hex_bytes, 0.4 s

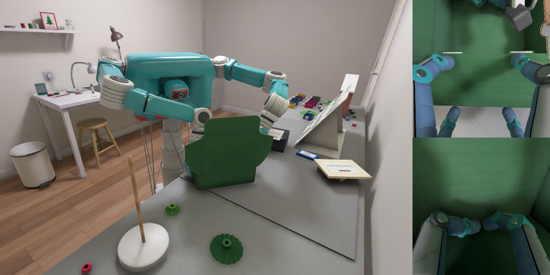R -36 448 622, -10 93 -35, -48 -35 -80, 9, tips 0 -10 114, 12 0 119, 0 12 119, -11 0 118. L 145 384 660, -49 85 -19, -77 -32 55, 91, tips 0 54 123, 50 0 123, 0 -51 123, -50 0 123. Base. Camera 464, 1 43 90, 100 -2 0

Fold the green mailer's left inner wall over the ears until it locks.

800800800800800800FFF8008008008008008008008008008008008007FA7D78979CE6318318D08007357F16D28007DA8009307DA9348007DA800800800
